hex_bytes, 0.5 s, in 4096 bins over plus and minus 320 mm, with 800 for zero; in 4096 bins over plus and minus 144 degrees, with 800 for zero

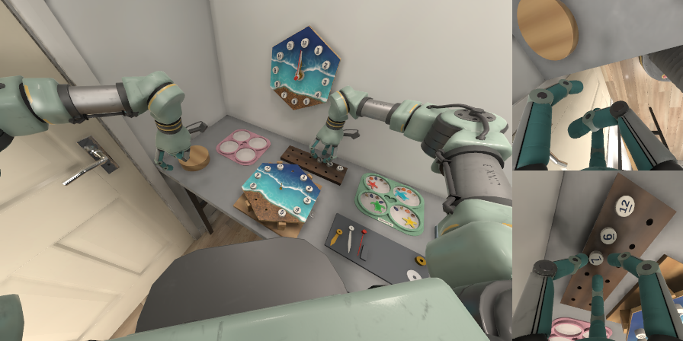R 278 507 516, 0 100 -1, -61 -1 -79, 32, tips 0 -24 147, 21 12 147, -21 12 146. L -248 408 383, -18 98 7, 91 19 -36, 46, tips 0 -29 102, 28 -16 147, -28 -16 147. Base. Camera 559, 0 76 65, 100 0 0

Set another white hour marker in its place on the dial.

8037FF8317FD8007F7C62800800800800800800800800800800800800800800800AD7800800800800800800800800800800800800
